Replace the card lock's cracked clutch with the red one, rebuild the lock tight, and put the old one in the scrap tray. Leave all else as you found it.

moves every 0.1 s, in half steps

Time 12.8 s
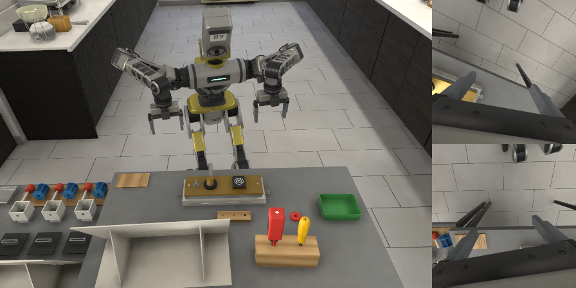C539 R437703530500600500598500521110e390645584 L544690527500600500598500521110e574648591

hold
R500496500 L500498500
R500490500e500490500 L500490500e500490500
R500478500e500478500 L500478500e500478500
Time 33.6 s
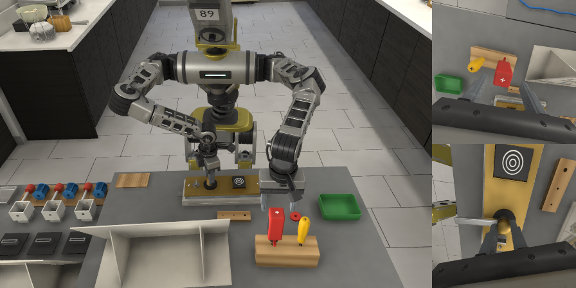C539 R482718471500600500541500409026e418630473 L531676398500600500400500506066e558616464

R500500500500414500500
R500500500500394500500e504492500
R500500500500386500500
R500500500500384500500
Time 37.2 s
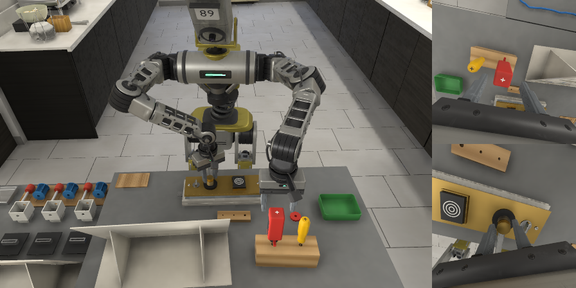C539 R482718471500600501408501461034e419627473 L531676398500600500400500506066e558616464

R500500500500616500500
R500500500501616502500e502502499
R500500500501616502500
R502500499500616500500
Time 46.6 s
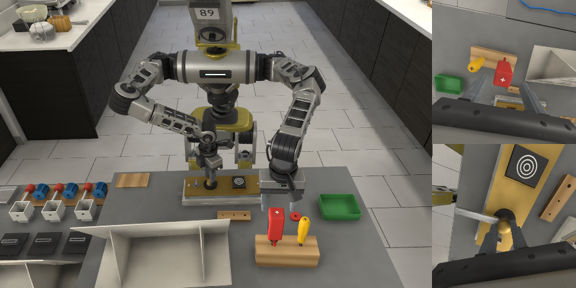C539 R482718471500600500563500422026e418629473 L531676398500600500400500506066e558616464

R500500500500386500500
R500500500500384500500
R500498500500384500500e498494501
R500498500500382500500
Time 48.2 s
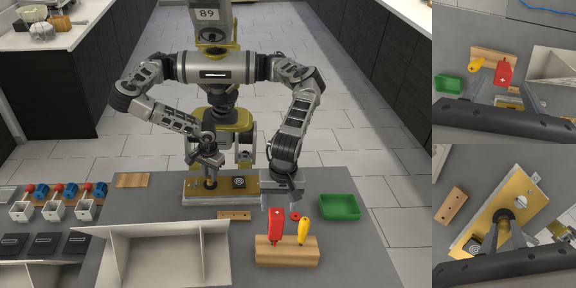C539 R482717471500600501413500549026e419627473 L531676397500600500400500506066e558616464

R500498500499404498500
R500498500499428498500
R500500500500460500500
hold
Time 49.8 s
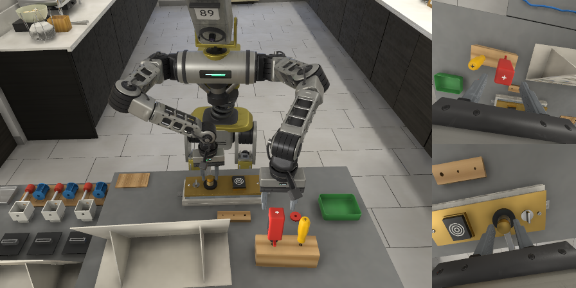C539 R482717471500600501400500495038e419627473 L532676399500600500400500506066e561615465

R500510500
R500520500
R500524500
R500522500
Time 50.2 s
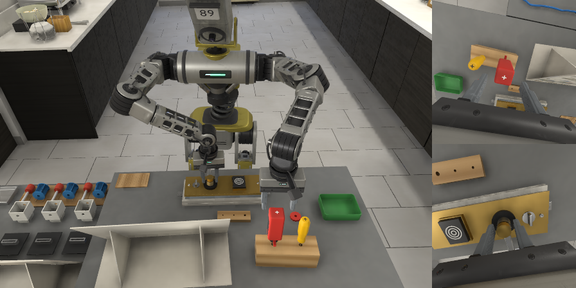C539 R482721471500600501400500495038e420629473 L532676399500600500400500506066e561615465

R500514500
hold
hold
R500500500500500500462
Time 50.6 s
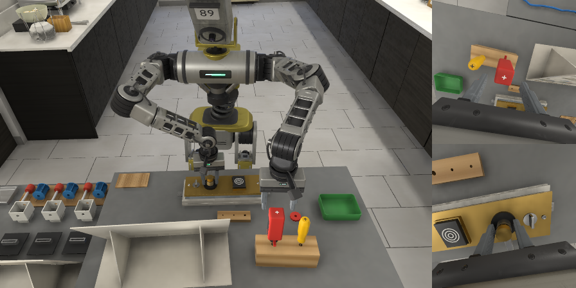C539 R482723471500600501400500495038e420631472 L532676399500600500400500506066e561615465

hold
hold
hold
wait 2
R500478500 L500522504
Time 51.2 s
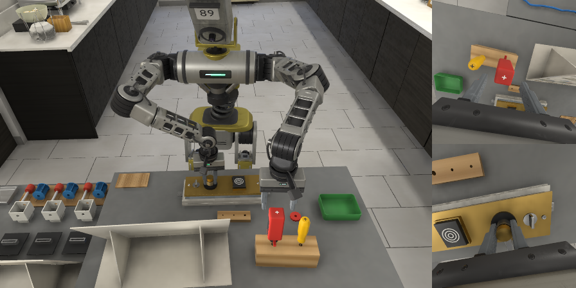C539 R482723471500600501400500495027e420631472 L532677399500600500400500506066e561615465

R499456498 L499546507
R494442494e484458509 L501570506
R480442486 L501584502e509544492
R452470465500502500500 L500574500e507546492
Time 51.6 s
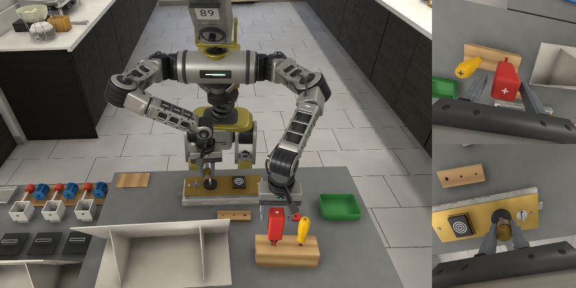C539 R479711468500600500400500495027e416623474 L532693401500600501400500506066e563621464

R427502445500504500500 L500552500
R415518435 L499528498
R414518434500504500500 L500508500500500500460
R414518434500504500500 L500500500500500500460
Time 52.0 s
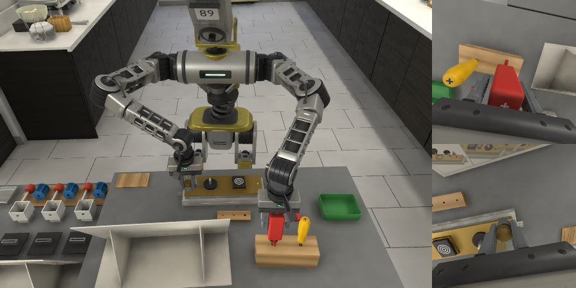C539 R460714455501600501400501498027e403625479 L532698400500600501400500506043e563626463

R415522435500504500500e460518518 L500498500500500500460
R422534439e473518513 L500500500500500500490
R430548445498502501500 L500500500498500501490
R452570465 L500500500498500501490
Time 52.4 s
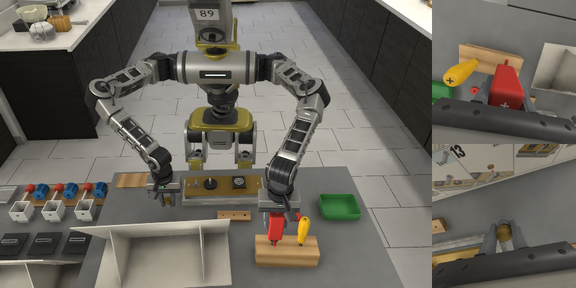C539 R443723442500600501400500500027e396630482 L532698401500600500400500506042e563626463

R477584481500502500500
R492570493
R499544498
R503520501
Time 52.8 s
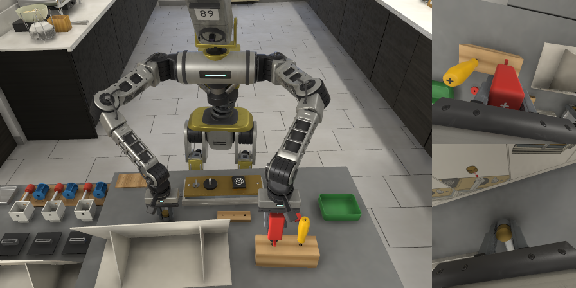C539 R442737441501600501400501501027e398640481 L532698401500600500400500506042e563626463

R501506502
hold
hold
R500500500500500500513 L500482500
L500466500
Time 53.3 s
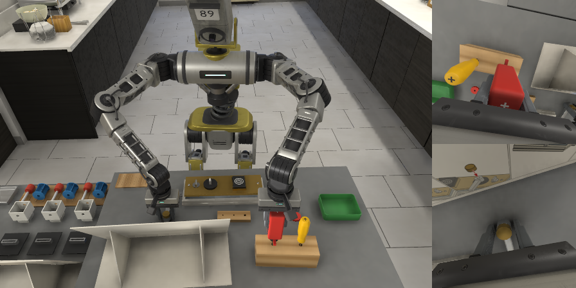C539 R442737441500600501400500501040e398641481 L532696401500600500400500506042e563625463

L500454500
R500496500 L500452500
R500474500e501478497 L500450500
R503450501 L500450500
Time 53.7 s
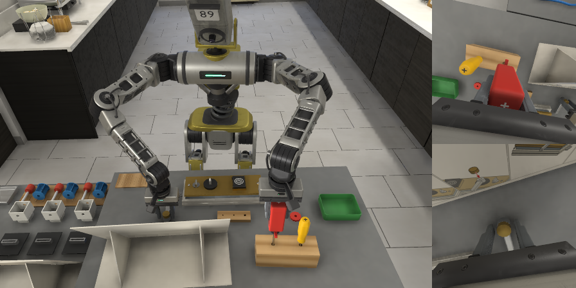C539 R442733441500600501400500501040e398639481 L532686400500600500400500506042e564621464

R515426510501500493500 L500452500
R531414522500500484460 L496454505500502500500
R554422538499500470500 L486456528499516498500e514462513
R574436550501500458500 L477460557499534498500e533454522
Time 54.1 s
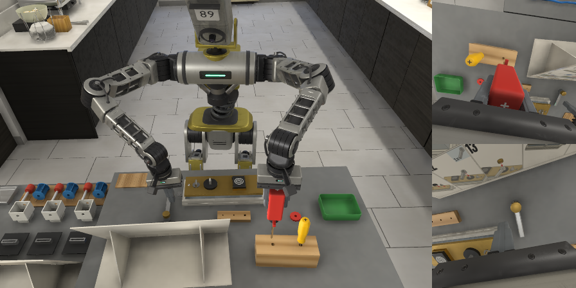C539 R451716447517599500401517501000e391631486 L530676405500600499401500515042e565615466

R583442557501500453500 L466476582500550500500e546462529
R585442557501500453500 L458492595501560502500e545474527
R584440556501500453500 L456498601501564502500e538476527
R583440557501500453500 L455498604500564500500
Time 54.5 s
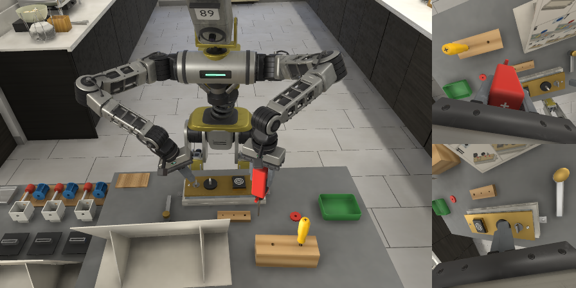C539 R470703459550587500413550501000e384631492 L521674425500600499417500556042e575608472

R581438558501500453500 L455500604500564500500
R579438554501500453500 L454500602501564502500
R566450543501500461500e492518509 L455500604501564502500
R547464533500500472500e495512503 L455500604501566502500
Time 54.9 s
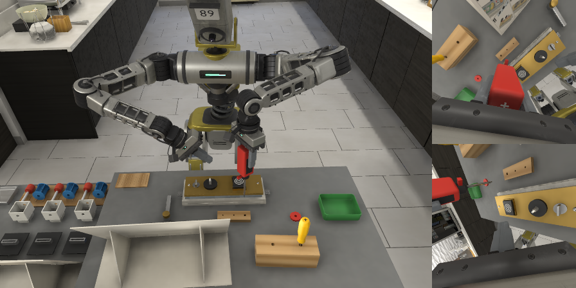C539 R485691469574568500432574501000e380635496 L512675448499600499453501588042e578605475

R524480518500500484500e497506502 L454500602501566502500
Re498504501 L455500599501562502500
R501500502 L462500583501552502500
R500500500 L472500564502540499500
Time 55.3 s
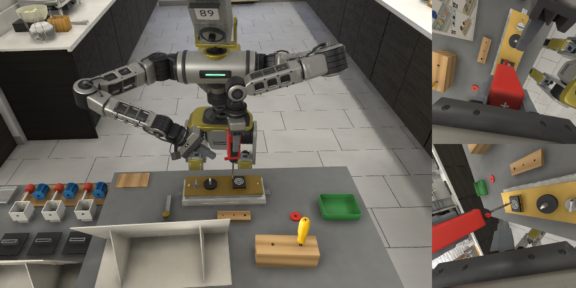C539 R487690471577564500436577501000e380636496 L504675468498600499494501600042e576603475

L485500534502522499500
L494500510
L498498501
hold
L500498500
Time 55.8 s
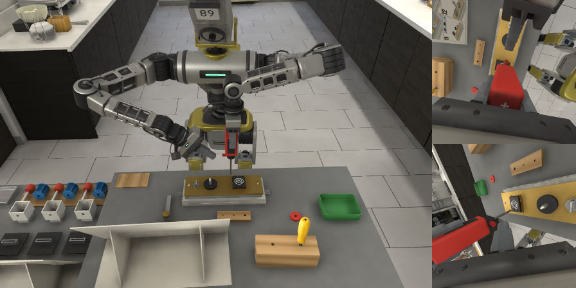C539 R487690470577564500436577501000e380636496 L503675471498600500500500600042e574603474

hold
R507500501
R522498502
R531498501
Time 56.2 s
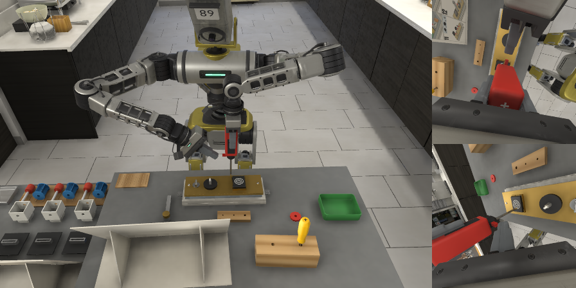C539 R490690471577564500436577501000e381636494 L503675471498600500500500600042e574603474

R528500500
R523500501
R519500501
R516498500
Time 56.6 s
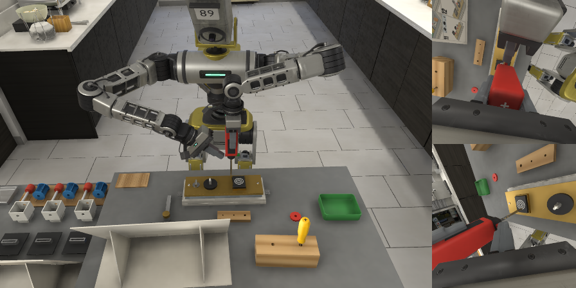C539 R495690471577564500436577501000e386635490 L503675471499600500500500600042e574603474

hold
hold
hold
R478500498
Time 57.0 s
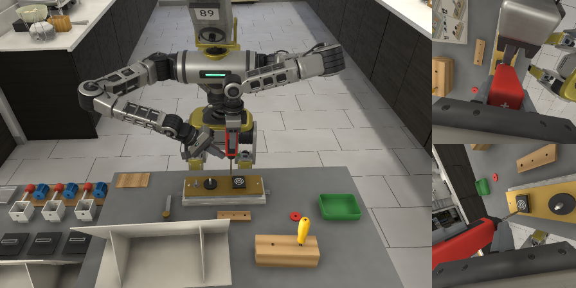C539 R495690471577564500436577501000e386635489 L503675471499600500500500600042e574603474

R452502497500502500500e461500536 L503500501
R425508497500514509500e451488551 L517500502
R406516496501530518540e446472563 L538502502
R402526494505546525540e450472563 L563504501
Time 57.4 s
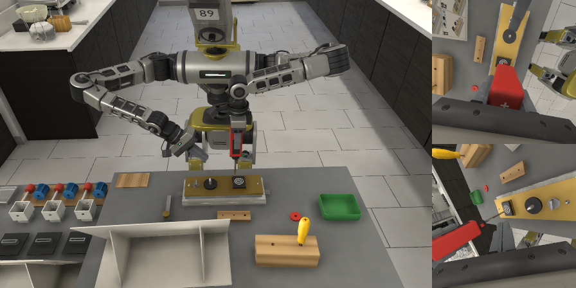C539 R477692470570571488430571512016e377632500 L509676471498600500500500600042e578604476

R403532491509556532540e462494554 L577506502
R400536490513562534540 L586512502
R394538491517568534540 L586514502e577530555
R390536493521570534540 L563522501e555524540
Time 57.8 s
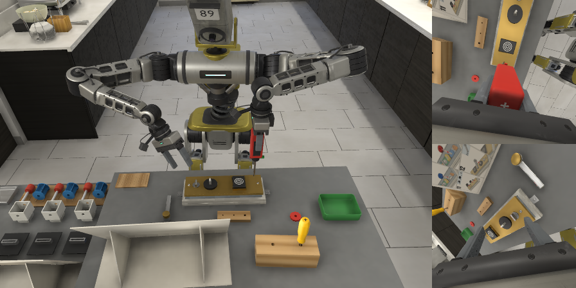C539 R455700469540587471431550553095e370632511 L527679471498600500500500600042e596610485

R391536498525570532500 L533530502e528522516
R392536499529568527500 L513524499e509512504
R391536502532568523500
R393534506534570520500
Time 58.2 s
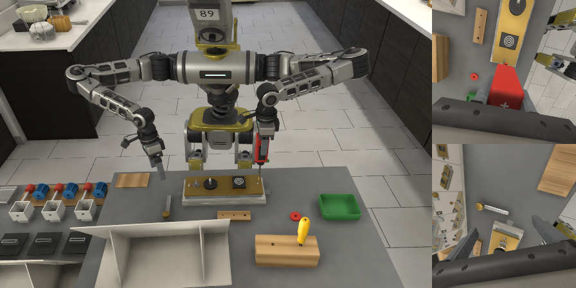C539 R432707469510597480462523590110e368632516 L530683471498600500500500600042e599613488

R398534507536568514500
R413528505533558509500
R436520504525544504500
R465510504514524504500
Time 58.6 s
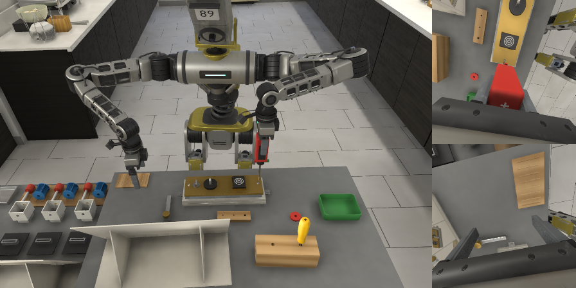C539 R415713471501600499499501600110e366634519 L530683471498600500500500600042e599613488

R488504502505508502500
hold
hold
L496508500
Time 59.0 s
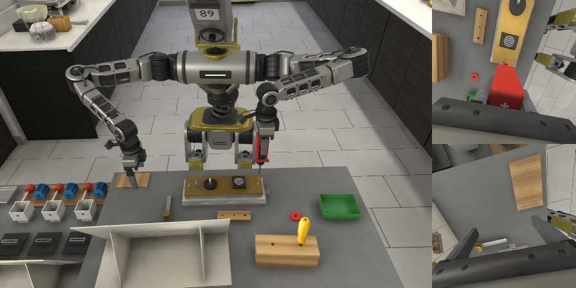C539 R414713471500600501501499600110e366634519 L530683471498600500500500600042e599613488

L493516499
L496518500
L498518501
L500518500
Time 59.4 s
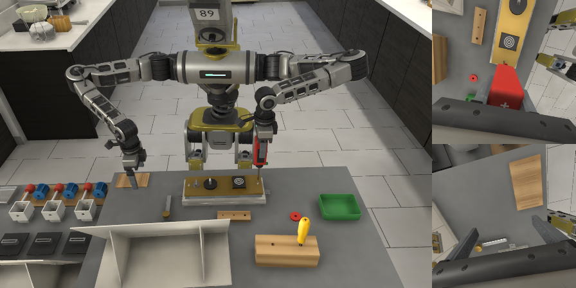C539 R415713471500600500500500600110e366634519 L529686471499600500500500600042e598614486

L499520498
L499522498
hold
R501500497
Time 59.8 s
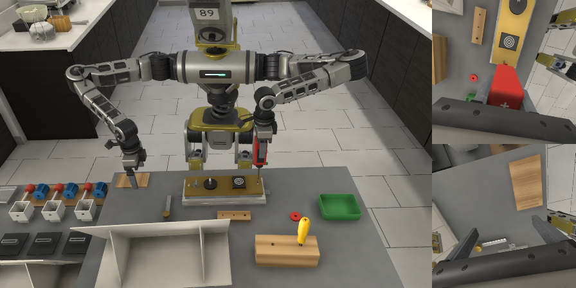C539 R414713471500600500500500600110e366634519 L529686471500600500500500600042e597614485

hold
hold
hold
hold
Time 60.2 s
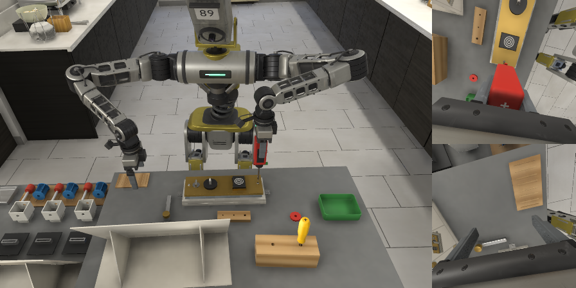C539 R414713471500600500500500600110e366634519 L529686471500600500500500600042e597614485

hold
L500522500
hold
hold
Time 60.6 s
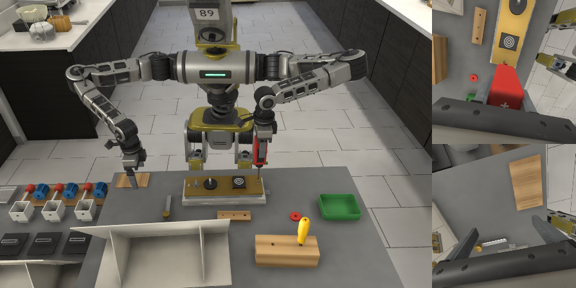C539 R415713471500600500500500600110e366634519 L529686471500600500500500600042e597614485

hold
hold
hold
hold
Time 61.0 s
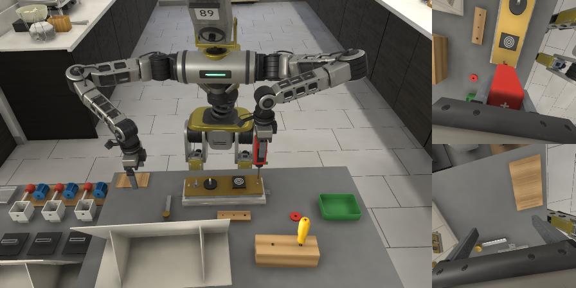C539 R414713471500600500500500600110e366634519 L529686471500600500500500600042e597614485

hold
hold
hold
L502524499
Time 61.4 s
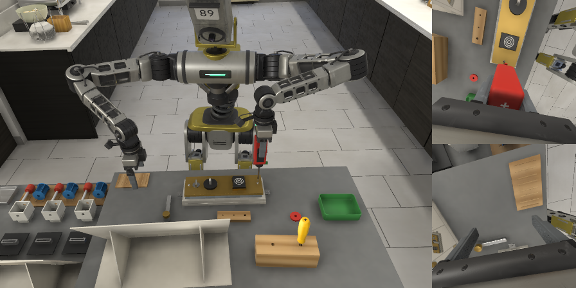C539 R414713471500600500500500600110e366634519 L529686471500600500500500600042e597613485

hold
hold
hold
hold
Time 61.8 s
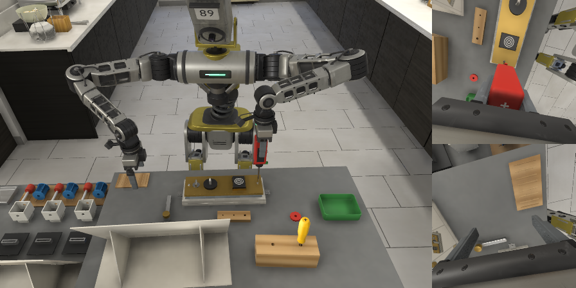C539 R414713471500600500500500600110e366634519 L529685471499600500500500600042e598614486

hold
hold
hold
hold
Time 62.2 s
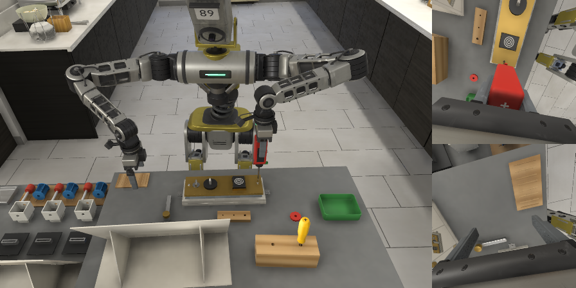C539 R414713471500600500500500600110e366634519 L529685471499600500500500600042e598614486

hold
L500524500
hold
hold
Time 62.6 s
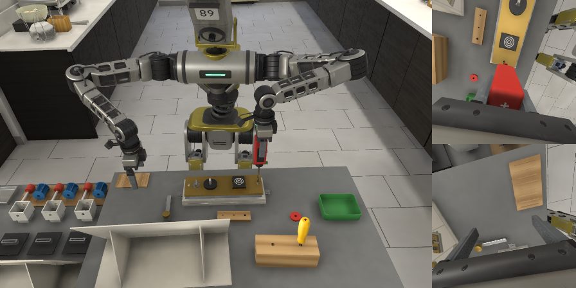C539 R414713471500600500500500600110e366634519 L529685471499600500500500600042e597613485

hold
hold
L502522499
L502510499
